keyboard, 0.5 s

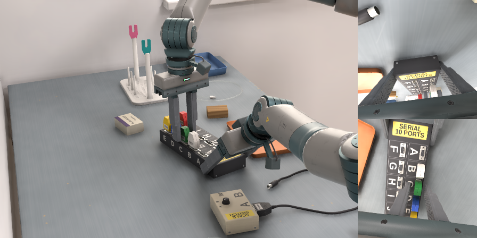R -17 643 1350, 1 100 0, -85 0 -52, 34. L 75 683 1265, -37 72 59, -85 0 -53, 96. Camera 1505, -2 41 91, 100 5 0

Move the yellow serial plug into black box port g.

R> a8 r42 w13 L> x10
